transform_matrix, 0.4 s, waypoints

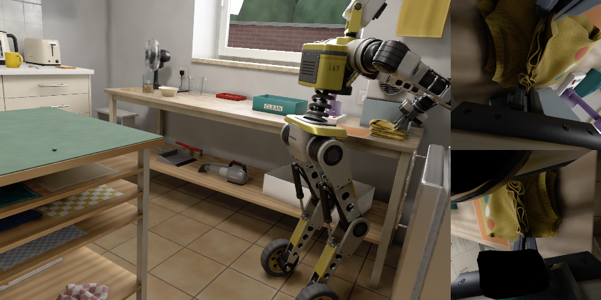R 441 76 844, -23 51 -83, 63 -57 -53, 5. L 520 165 845, -18 56 -81, -63 56 53, 7. Base. Camera -817 -1204 1121, 29 92 -28, 96 -28 8
right matrix: 0.738 0.634 -0.232 0.441 0.648 -0.568 0.508 0.076 0.191 -0.525 -0.829 0.844; gripper: 0.005
left matrix: -0.752 -0.633 -0.184 0.520 -0.610 0.562 0.559 0.165 -0.251 0.533 -0.808 0.845; gripper: 0.007
base: 0.000 0.000 0.000

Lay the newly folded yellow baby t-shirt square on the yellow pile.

right matrix: 0.739 0.634 -0.227 0.444 0.645 -0.570 0.509 0.069 0.193 -0.523 -0.830 0.841; gripper: 0.003
left matrix: -0.753 -0.634 -0.175 0.523 -0.608 0.570 0.552 0.159 -0.250 0.522 -0.815 0.841; gripper: 0.005
